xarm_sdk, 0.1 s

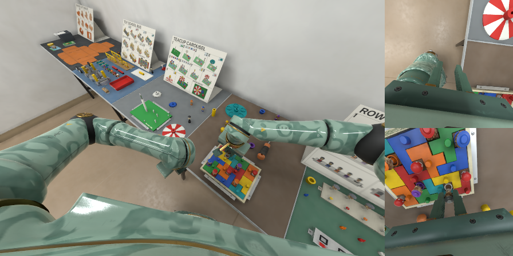R 419 -102 56, 13 -7 -99, 52 86 0, 19. L 300 128 83, 15 24 -96, 82 -58 -1, 28. Base. Camera 132 14 584, 59 11 -80, 19 -98 0
right.set_servo_cartesian([419.1, -102.1, 55.8, 179.9, 8.4, 148.9])
right.set_gripper_position(147)
left.set_servo_cartesian([300.4, 127.5, 82.9, -179.1, -16.2, 54.6])
left.set_gripper_position(220)
base.move(0.0, 0.0, 0.0)

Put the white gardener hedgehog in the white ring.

right.set_servo_cartesian([419.5, -102.1, 50.4, 179.9, 8.4, 148.9])
right.set_gripper_position(0)
left.set_servo_cartesian([300.2, 127.4, 83.0, -179.1, -16.2, 54.6])
base.move(0.0, -0.1, 0.0)
